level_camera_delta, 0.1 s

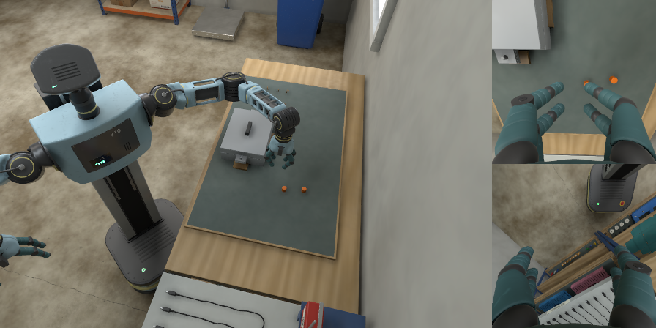R -620 903 337, 0 100 0, 78 0 63, 112, tips 19 -66 131, 19 66 131, -19 66 131, -19 -66 131. L 130 981 761, -2 100 0, 97 2 -23, 28, tips 18 22 131, 19 -22 131, -19 -22 131, -19 23 131. Base. Camera 1135, 1 80 61, 100 -1 0

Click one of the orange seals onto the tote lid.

R500500500 L521538457500500498500t500501500i500499500m500499500r500499500 B500500500
